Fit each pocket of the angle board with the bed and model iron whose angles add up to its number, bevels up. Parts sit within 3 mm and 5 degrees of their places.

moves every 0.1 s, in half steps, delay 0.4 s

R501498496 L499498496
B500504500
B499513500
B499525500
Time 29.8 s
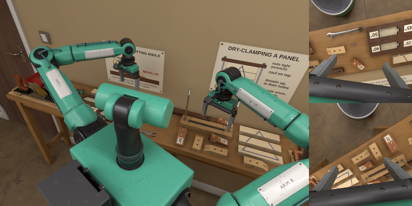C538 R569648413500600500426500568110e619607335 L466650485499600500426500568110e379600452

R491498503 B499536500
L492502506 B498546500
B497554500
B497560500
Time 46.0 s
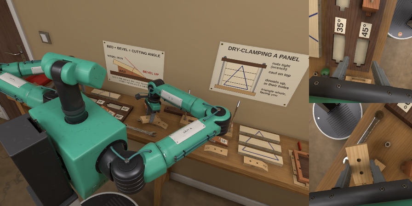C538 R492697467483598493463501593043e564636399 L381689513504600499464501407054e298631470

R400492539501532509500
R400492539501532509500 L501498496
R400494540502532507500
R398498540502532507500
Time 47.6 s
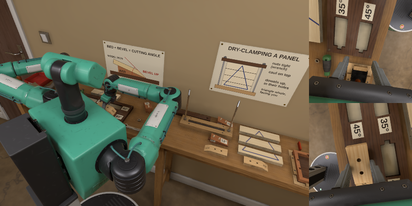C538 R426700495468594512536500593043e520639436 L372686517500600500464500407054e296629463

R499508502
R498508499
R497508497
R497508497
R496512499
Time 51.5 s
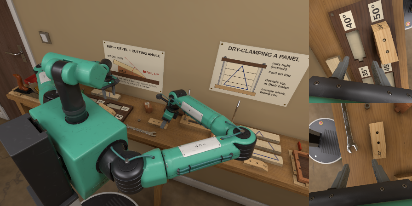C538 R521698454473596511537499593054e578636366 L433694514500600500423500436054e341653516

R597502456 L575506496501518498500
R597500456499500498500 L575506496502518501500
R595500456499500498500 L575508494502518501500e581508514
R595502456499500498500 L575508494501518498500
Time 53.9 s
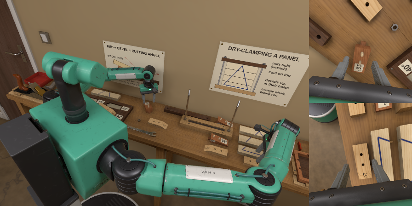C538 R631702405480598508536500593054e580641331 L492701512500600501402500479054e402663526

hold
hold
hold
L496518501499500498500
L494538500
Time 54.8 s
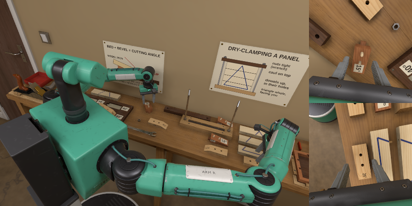C538 R631702406480598508536500593054e580641331 L492704513500600500402500479054e401664526

L498510499
hold
L498498499
L496498499500500500460
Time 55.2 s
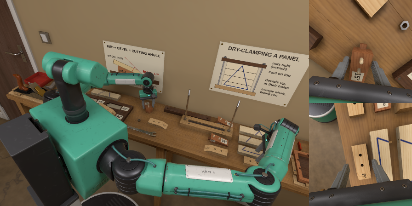C538 R631702406480598508536500593054e580641332 L492714513500600500402500479054e399669524

L496498499500500500460
L498498499500500500460
L498498499500500500490
L498498499498500499490
L498498499498500499490
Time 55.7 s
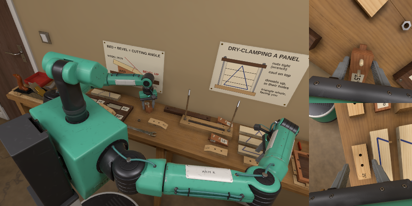C538 R631702406480598508536500593054e580641332 L491715513500600500402500479043e399669524

hold
hold
hold
hold
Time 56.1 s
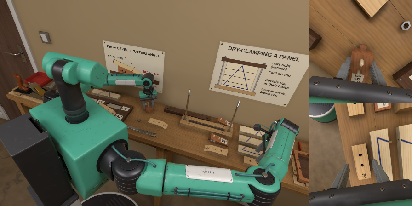C538 R631702406480598508536500593054e580641332 L492715513500600499402500479043e399669524

L496470499
L494442500500504500500e503468509
L477434501502528501500e488464511
L455440503502554501500e470468510
L434458505500568500500
L421478505500572500500
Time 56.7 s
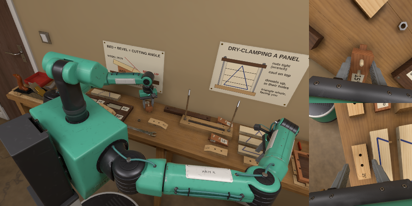C538 R631702406480598508536500593054e580641332 L491709513500600499402500480043e399666525

L417488506500574500500
L417490506502574501500
L419494505502574501500
L419498505500574500500
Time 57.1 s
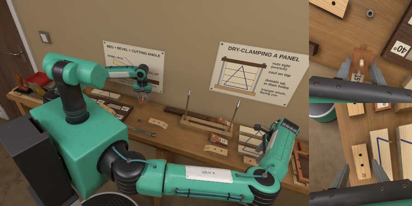C538 R631702406480598508536500593054e580641332 L481700513500600500402500521043e392661527

L417500506500576500500
L417500506502576501500e420482482
L419502506502574501500e421480478
L419506505502574501500e423484472
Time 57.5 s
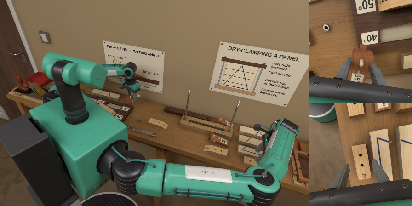C538 R631702406480598508536500593054e580641332 L463698515500600500430500571043e374659526

L419512505502574501500e420488467
L425520504502572501500e431486466
L444530504499560502500
L466534502500544500500
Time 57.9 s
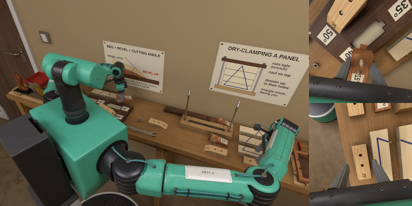C538 R631702406480598508536500593054e580641332 L442699516500600500488500599043e349654520

L485522500502524501500
L496506499
hold
hold
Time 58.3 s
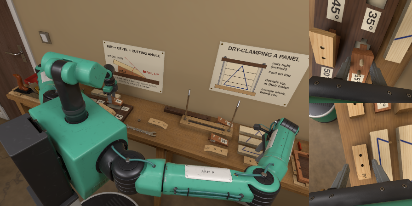C538 R631702406481598508536500593054e580641332 L430706517500600500533500594043e337652513

hold
hold
hold
L501498498
hold
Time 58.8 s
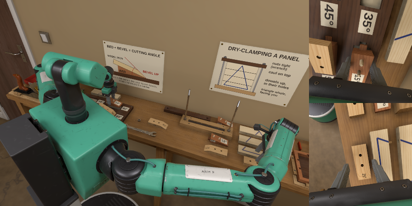C538 R631702406480598508536500593054e580641332 L429707517500600501536500593043e337652513

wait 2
L496506499498502501500
L494512498497502503500
L496512499
L498510499
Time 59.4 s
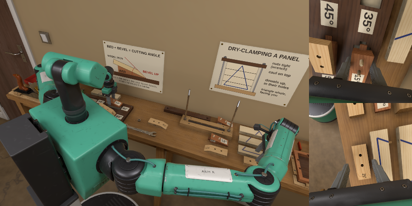C538 R631702406480598508536500593054e580641332 L430707517500600501536500593043e337652513

L498510499
L497508497
L497510497
L498512499
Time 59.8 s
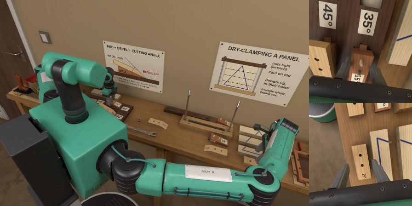C538 R631702406480598508536500593054e580641332 L429709517498600499537501593043e337653514

L498508499
hold
hold
L499500498498500499511
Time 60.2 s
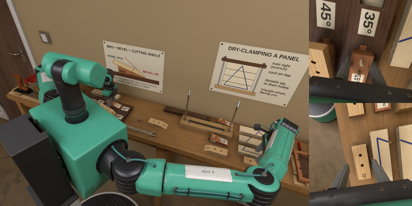C538 R631702406480598508536500593054e580641332 L429712517498600499537501593043e337654513

hold
hold
L498500499
L498484499
L500456500
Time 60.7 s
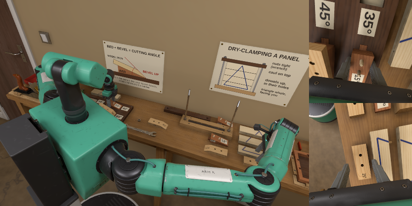C538 R631702406480598508536500593054e580641332 L429712517498600499537502593044e337654513

L521448487
L556464467499500496500
L583480454498500493500e578516539
L591488448498500493500
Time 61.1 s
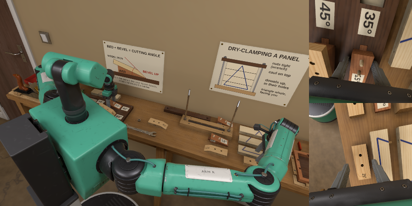C538 R631702406480598508536500593054e580641332 L429711517498600499537502593054e337653513

L592492446498500493500
L592494446496498493500
L591494448496498493500
L591494448497500491500
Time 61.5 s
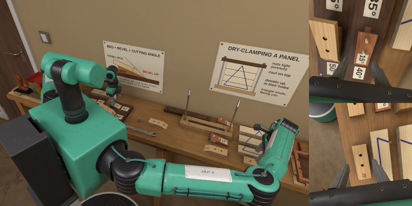C538 R631702406481598508536500593054e580641332 L440703511501600498537501593054e347655519

L592494451497500491500
L594496451499500491500e603512506
L594496453498500493500e604506501
L594496453496500493500
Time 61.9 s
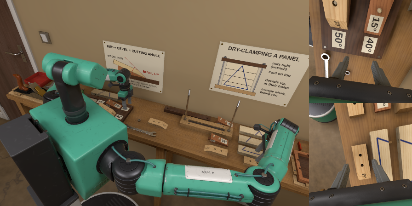C538 R631702406481598508536500593054e580641332 L464702498507600496536502593054e374661526

L593496455497500491500
L593496455499500491500
L595496456499498491500
L594498458499498491500
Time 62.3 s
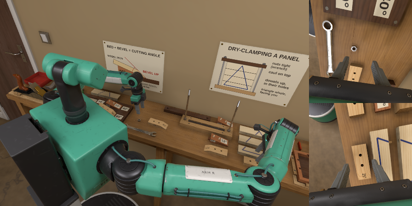C538 R631702406480598508536500593054e580641332 L483701489511599494536501593054e392663527

L594498460497500491500
L596498460497500491500
L596498460499500491500e584498463
L596498460499500491500e581494460
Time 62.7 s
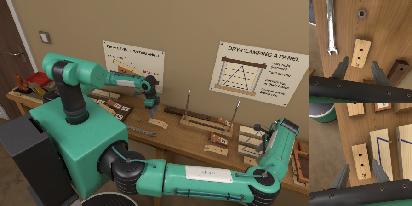C538 R631702406480598508536500593054e580641332 L505701479517598492535501594054e413665523

L595498462499500491500
L596498460499500491500
L596498460499498491500
L597498463497498491500
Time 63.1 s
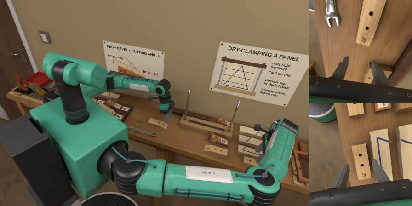C538 R631702406480598508536500593054e580641332 L527701470523597490535501594054e433666515

L597496463497500489500
L597496463499500489500
L597496463499498491500e569484425
L597498463499498491500e567480418
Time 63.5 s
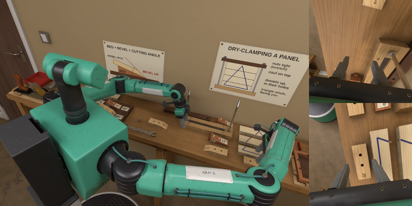C538 R631702406480598508536500593054e580641332 L549701461528596489535501594054e450665504

L588498466499500491500e561484416
L571498472499500491500e550486425
L547498483
L518496495
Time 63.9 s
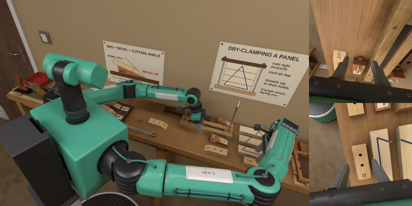C538 R631702406480598508536500593054e580641331 L575701451534593487534501594054e470662484

hold
hold
hold
hold
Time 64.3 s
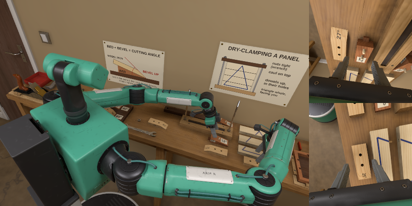C538 R631702406480598508536500593054e580641332 L589702445537592486535500594054e477659473

hold
L496498501
hold
hold
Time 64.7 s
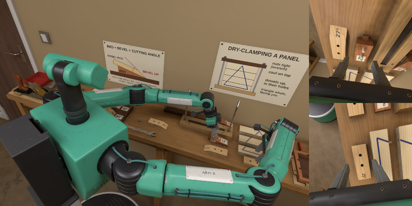C538 R631702406480598508536500593054e580641332 L589702446538592486535500594054e477660473

hold
L494516505501498498500
L493534508
L493544508
L495546503498500499500
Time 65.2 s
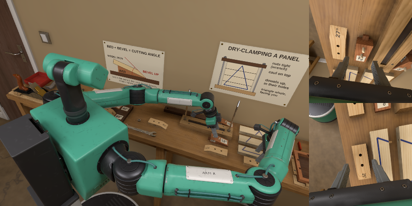C538 R631702406480598508536500593054e580641332 L589702446538592486535500594054e477660474

L496536499
L496520499
L496508499
hold
